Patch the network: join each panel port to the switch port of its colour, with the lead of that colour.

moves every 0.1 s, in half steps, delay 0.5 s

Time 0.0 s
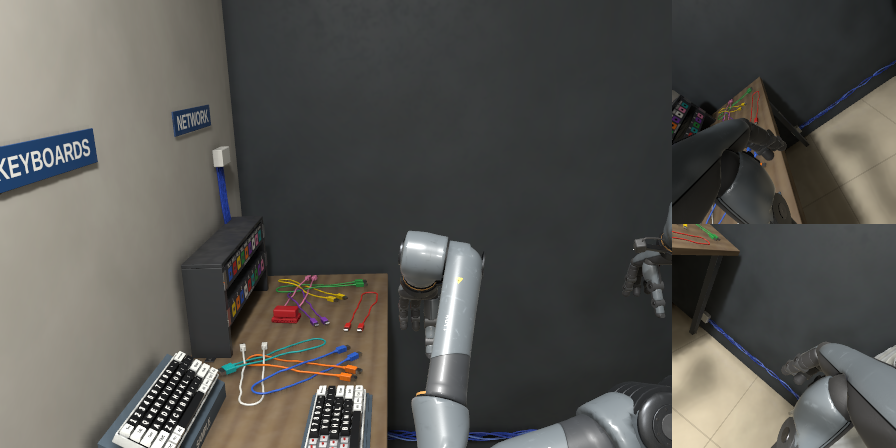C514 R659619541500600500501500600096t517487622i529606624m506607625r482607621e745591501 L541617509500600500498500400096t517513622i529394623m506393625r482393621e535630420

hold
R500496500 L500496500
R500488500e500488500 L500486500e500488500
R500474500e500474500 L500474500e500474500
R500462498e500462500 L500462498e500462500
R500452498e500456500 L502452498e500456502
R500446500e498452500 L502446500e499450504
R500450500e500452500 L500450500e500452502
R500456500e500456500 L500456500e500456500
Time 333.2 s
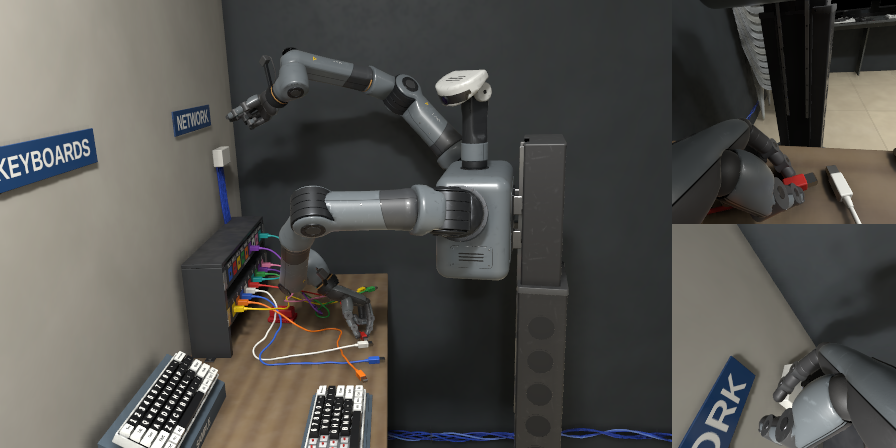C514 R434524670410542492504527596010t526528624i525564625m506544575r487540567e552514690 L513660610513587453407494465000t523463624i525438625m506457575r487460567e489566559

L499464504500532500500
L496458501500542500500
L492454501500548500500
L486454499498552500500
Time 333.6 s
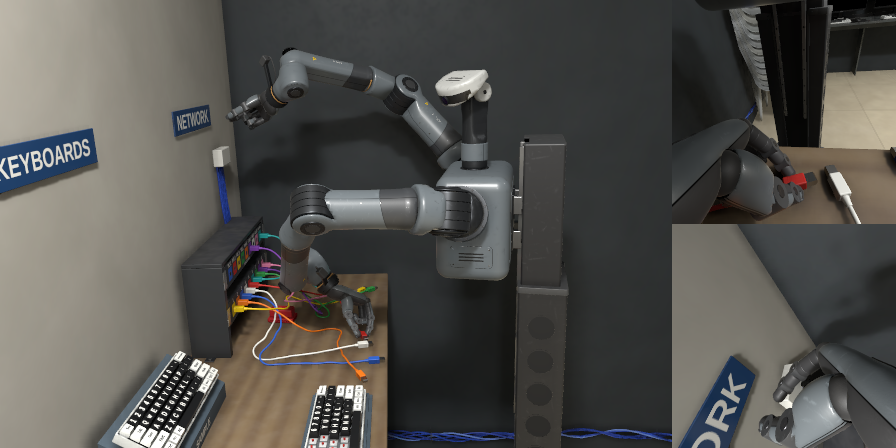C514 R434524670410542492504527596010t526528624i525564625m506544575r487540567e552514690 L513659610511587452405495468000t523462624i525437625m506457575r487460567e489565560

L482454499498556500500
L478454496498558500500
L477456494498558498500
L475458493498558498500
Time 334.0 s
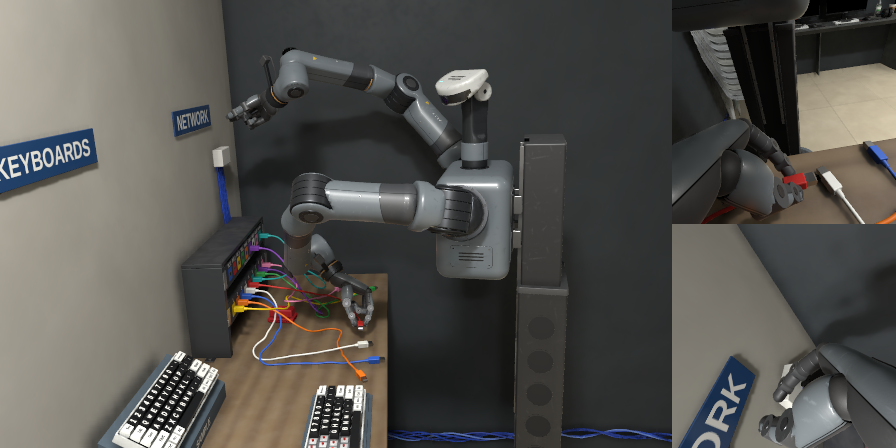C514 R434524670410542492504527596010t526528624i525564625m506544575r487540567e552513690 L511651611498588452400495494000t523462624i525437625m506457575r487460567e489560566

L475458493498558500500
L471458493498558500500
L463456493498558500500
L452456495498556500500
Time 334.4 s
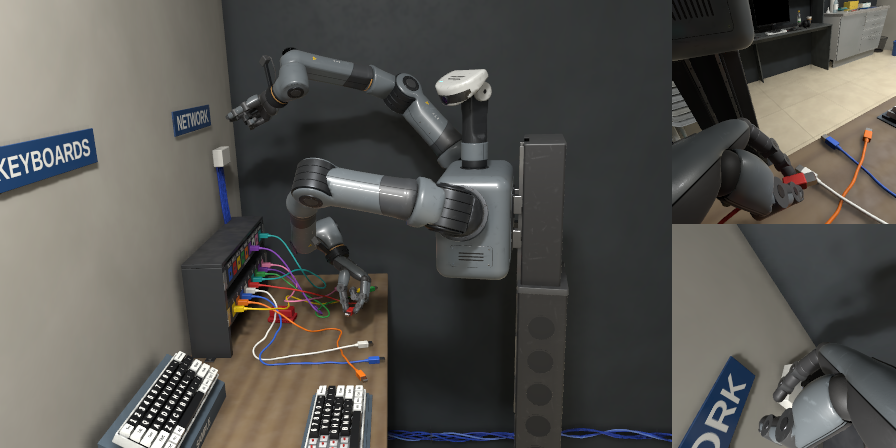C514 R434524670410542492504527596010t526528624i525564625m506544575r487540567e552513690 L506641610479587456407495536000t523462624i525437625m506457575r487460567e491553572

L440456497496554499500e518456489
L424456503496554499500
L411456506496552499500
L402462513496542499500
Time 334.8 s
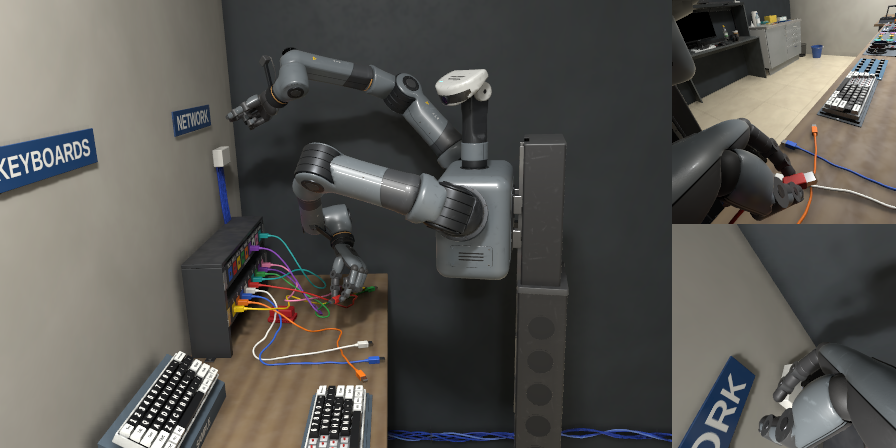C514 R434524670410542492504527596010t526528624i525564625m506544575r487540567e552513690 L500632609463588469431497572000t523462624i525437625m506457575r487460567e493546574

L398468516498532500500
L399472516500526502500
L404476515500522502500
L418480514500518500500
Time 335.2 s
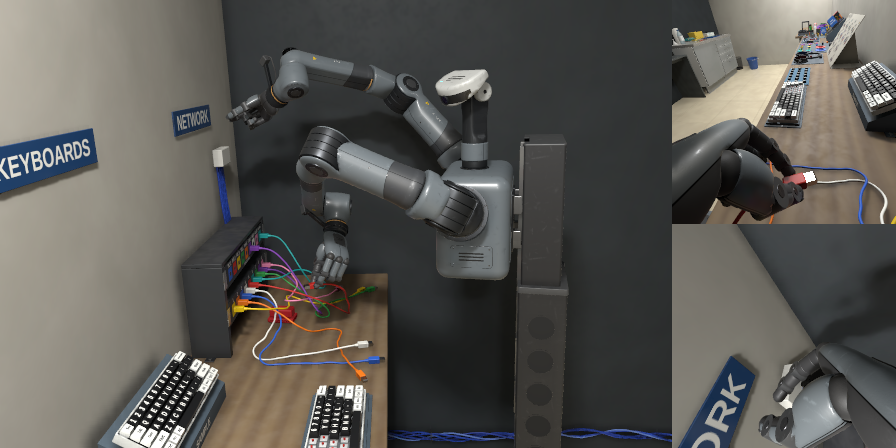C514 R434524670410542492504527596010t526528624i525564625m506544575r487540567e552513690 L485623610454588485465499594000t523462624i525437625m506457575r487460567e497537572

L431484512500514500500
L448488509500510502500
L464492508502508502500
L481496505
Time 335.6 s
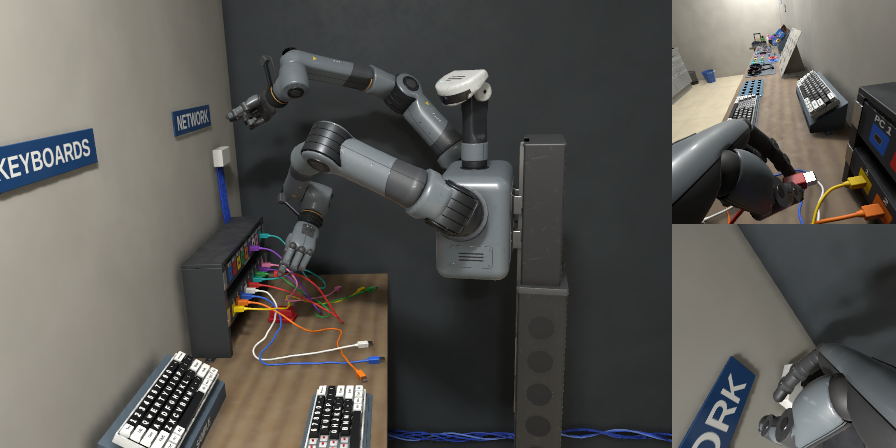C514 R434524670410542492504527596010t526528624i525564625m506544575r487540567e552513690 L463616613452588494489500599000t523462624i525437625m506457575r487460567e498534568

hold
hold
hold
hold
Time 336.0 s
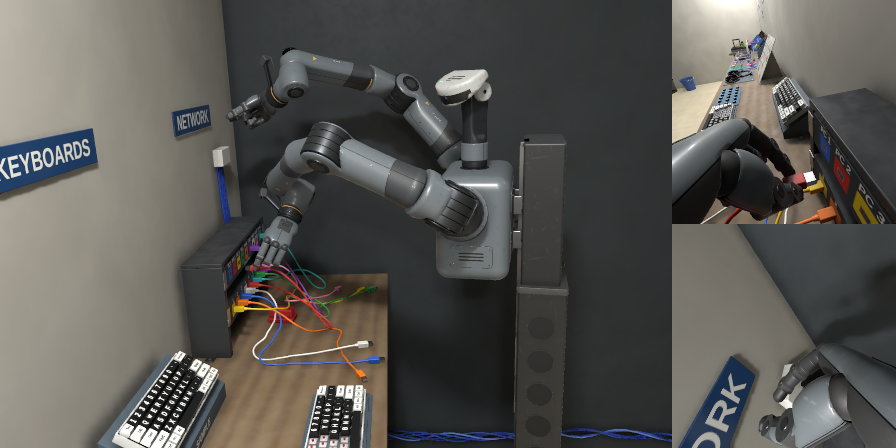C514 R434524670410542492504527596010t526528624i525564625m506544575r487540567e552513690 L450612616452588499498501600000t523462624i525437625m506457575r487460567e498534569

hold
hold
hold
hold
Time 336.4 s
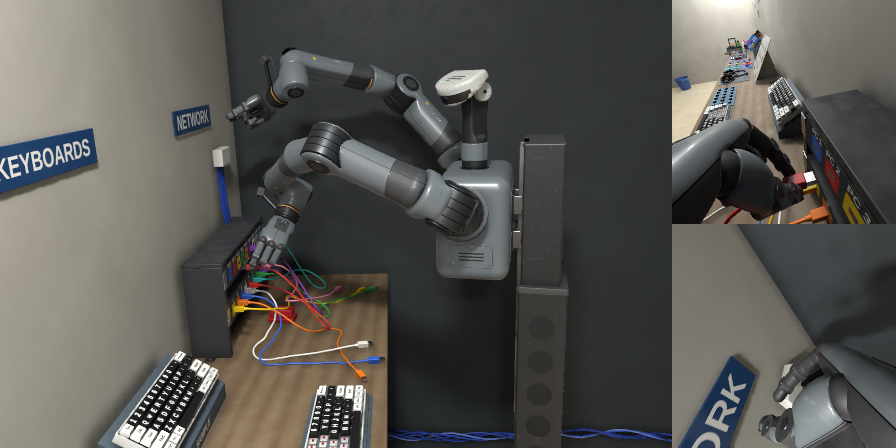C514 R434524670410542492504527596010t526528624i525564625m506544575r487540567e552513690 L448612616451587500500500600000t523462624i525437625m506457575r487460567e498535569

L491500503496500499500
L485500503494500497500
L483502505492500497500
L483502505494500497500e500504522
L487500504496500499500
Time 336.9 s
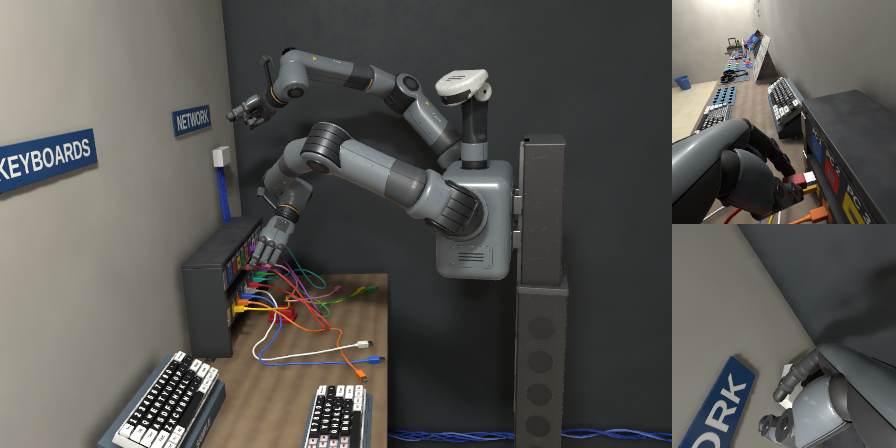C514 R434524670410542492504527596010t526528624i525564625m506544575r487540567e552513690 L448612616451587500500500600000t523462624i525437625m506457575r487460567e498535569

L491498503
L492498501
L490500500
L490500500
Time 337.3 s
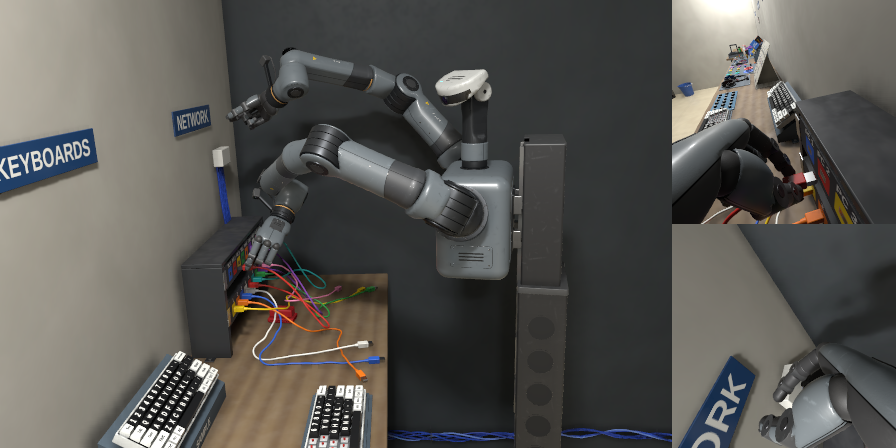C514 R434524670410542492504527596010t526528624i525564625m506544575r487540567e552513690 L445613617453588496500504600000t523462624i525437625m506457575r487460567e497536571

L492500501
L494500501
hold
hold
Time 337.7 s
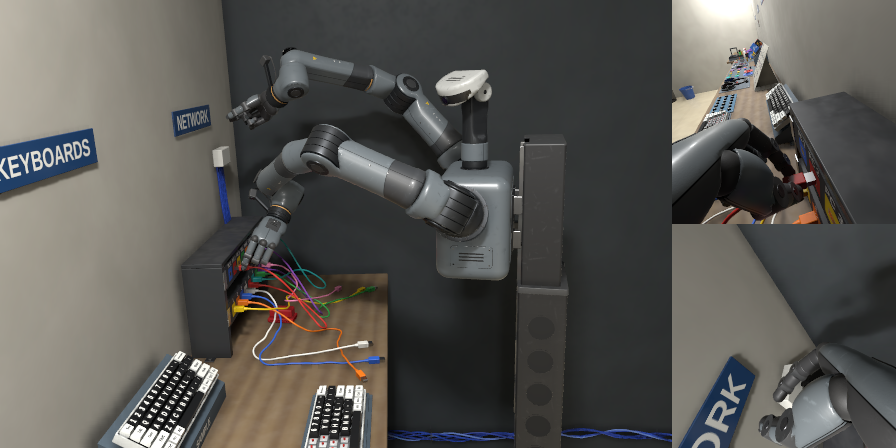C514 R434524670410542492504527596010t526528624i525564625m506544575r487540567e552513690 L443612617453588495500505600000t523462624i525437625m506457575r487460567e497536574

hold
L492500501
L487500502
L483502503500500500500
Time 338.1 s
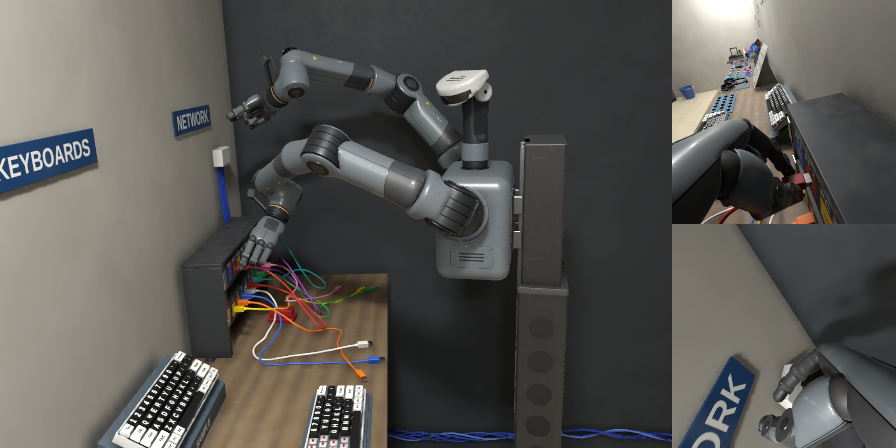C514 R434524670410542492504527596010t526528624i525564625m506544575r487540567e552513690 L442612617453588495499505600000t522462624i525437625m506457575r487460567e497537574

R498502502 L481502505
L483502503
hold
L492502501
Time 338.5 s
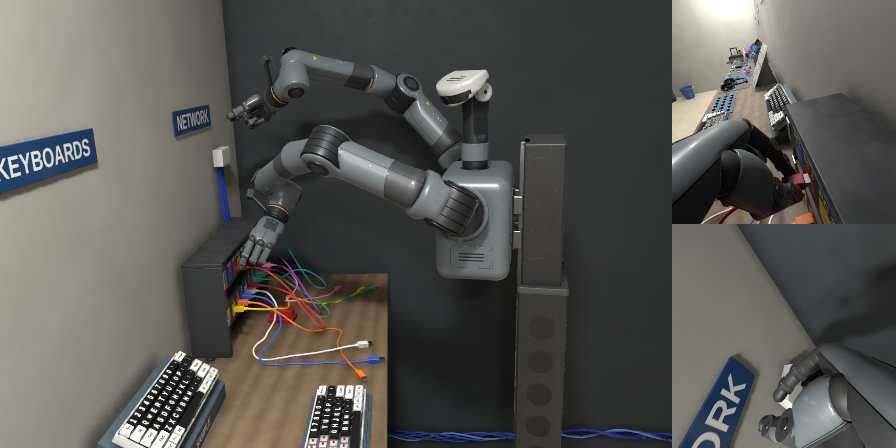C514 R434524670410542492504527596010t526528624i525564625m506544575r487540567e552513690 L442612617453588495499505600000t522462624i525437625m506457575r487460567e497537574

L496502499
L496502499
hold
R498500500 L496500499
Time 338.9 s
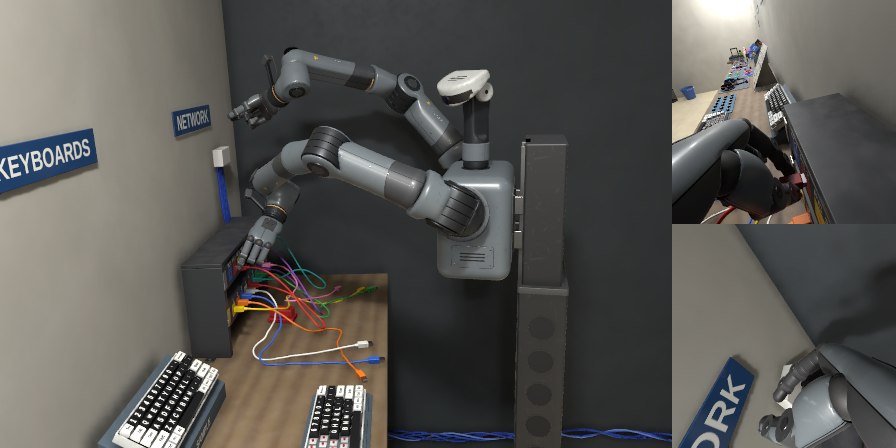C514 R435524670410542492504527596010t526528624i525564625m506544575r487540567e552513690 L441612618454588495499505600000t520461624i525436625m506457575r487460567e497538575

hold
Lt499504500i499511496
Lt508516500i500500499
R498502500 Lt513517498i500498499
Lt513518497i500497499
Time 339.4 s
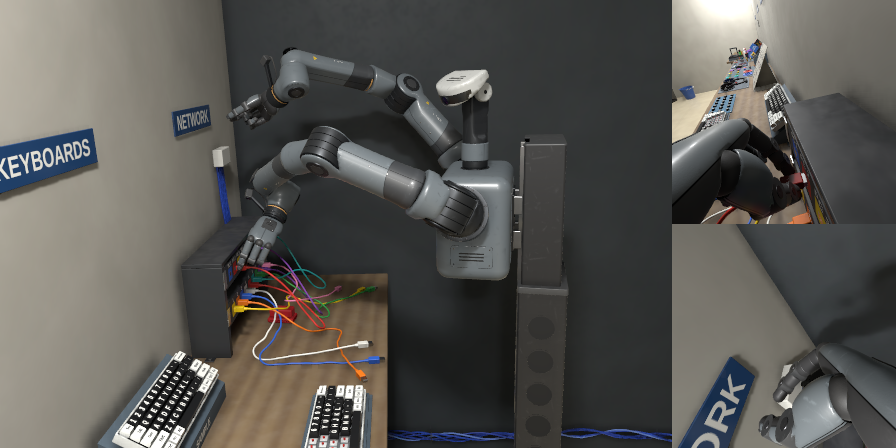C514 R434524670410542492504527596010t526528624i525564625m506544575r487540567e552513690 L441612618453588495499505600000t521461624i525436625m506457575r487460567e497537575

Lt501502500i500498499
Lt496497502i500500501
Lt492488503i500501501
Lt493489502
Lt499496500i500502500
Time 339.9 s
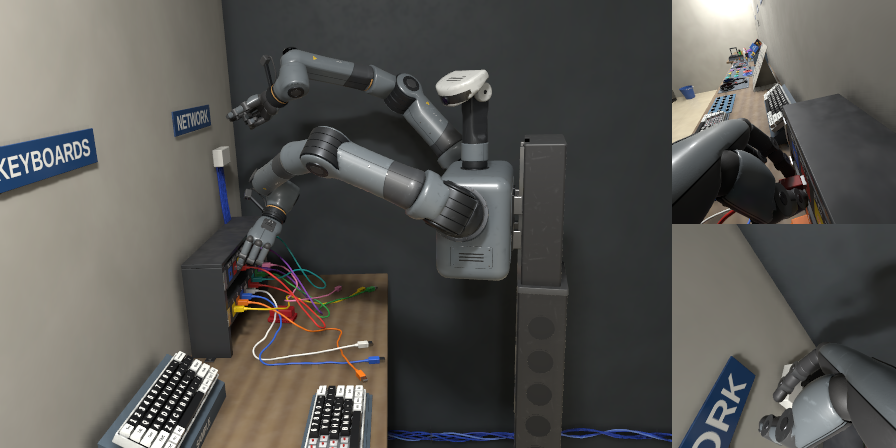C514 R434524670410542492504527596010t526528624i525564625m506544575r487540567e552513690 L440612617453588495499505600010t528473624i525436624m506457575r487460567e497537574

Lt502501499i500503500
Lt503503499i500504500
Li499505499
hold
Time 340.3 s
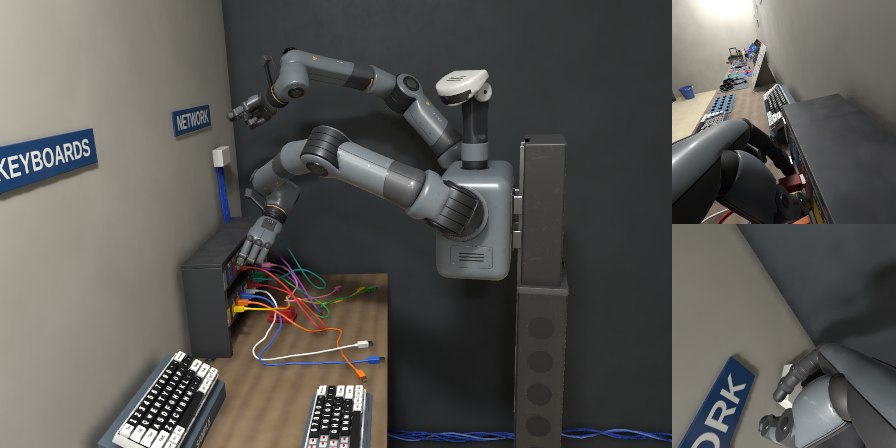C514 R434524670410542492504527596010t526528624i525564625m506544575r487540567e552513690 L440612618453588495500505600011t526473624i525434625m506457575r487460567e497537574

Lt500501500i500504498
L506502499502502500500
L513502496504506501500i500502498
L517502497504508501500i500501499
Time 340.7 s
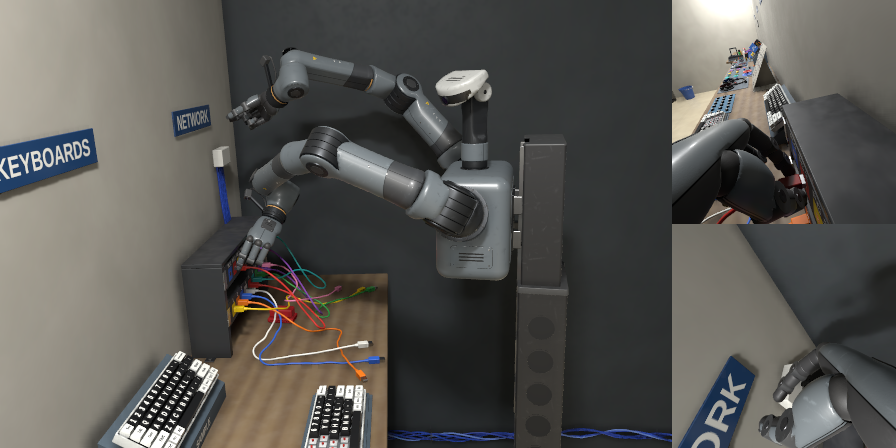C514 R434524670410542492504527596010t526528624i525564625m506544575r487540567e552513690 L440612617453588495499505600006t525469624i525435625m506457575r487460567e497537574

L517502495506508501500i500499500
L518502493506508501500i500498501
L518502493504508501500i500497502
L511502494502506500500i500499501
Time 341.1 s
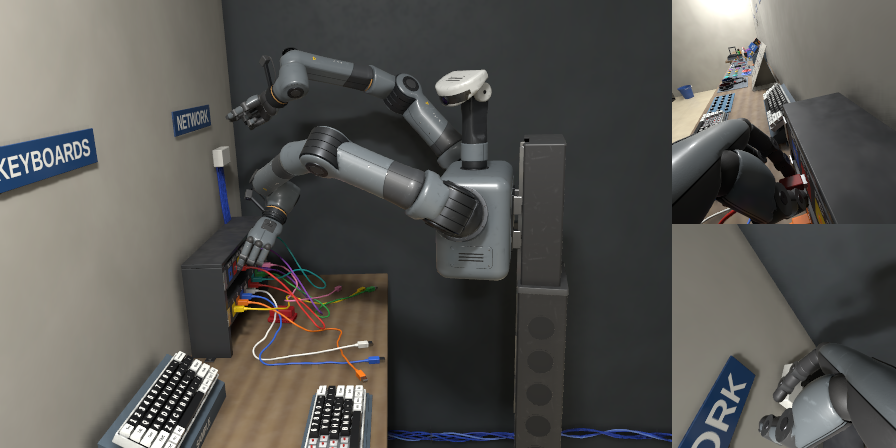C514 R434524670410542492504527596010t526528624i525564625m506544575r487540567e552513690 L441613617453588496500504600007t525470624i525437624m506457575r487460567e497537574

Lt500501500
L500500498
Li500501500
Lt500497500i500502500
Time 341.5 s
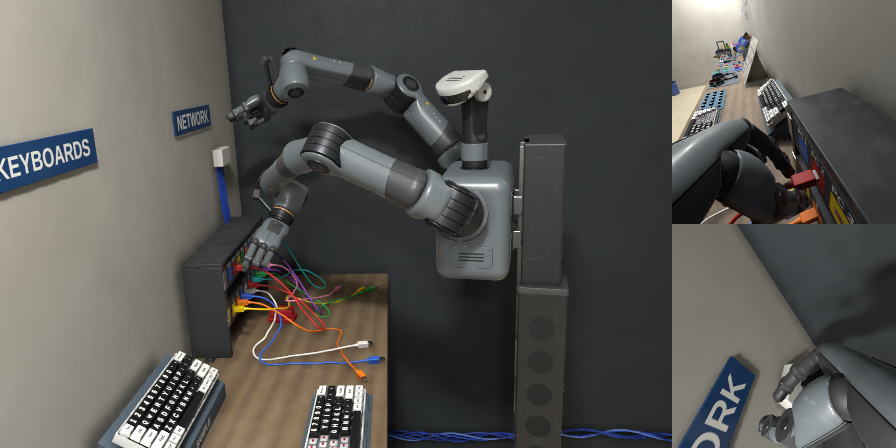C514 R434524670410542492504527596010t526528624i525564625m506544575r487540567e552513690 L445613616452588503507500600008t525470624i525436624m506457575r487460567e498535569

Lt500490499i499512498
Li499512497
Lt500493499i499510497
Lt500490499i499511497
Lt501487498i499513496
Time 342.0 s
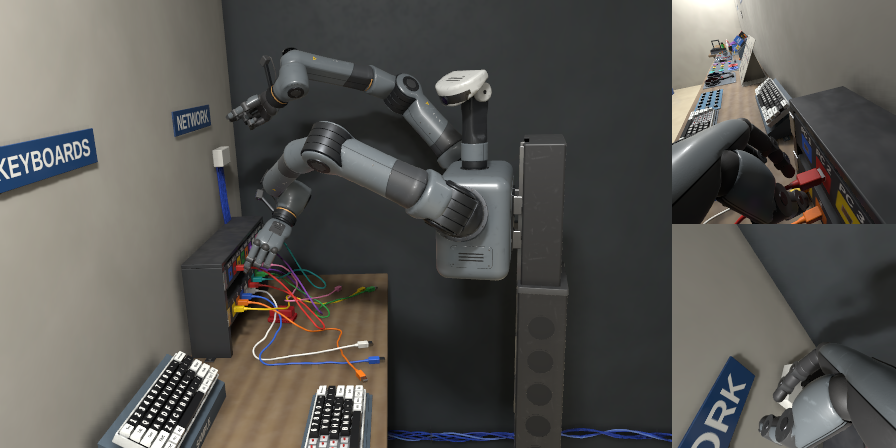C514 R434524670410542492504527596010t526528624i525564625m506544575r487540567e552513690 L446614616452588504509500600008t525471624i525436625m506457575r487460567e498534567

L500500500t502484496i499514495
Lt503481494i499517492
Lt503481492
Lt503483493
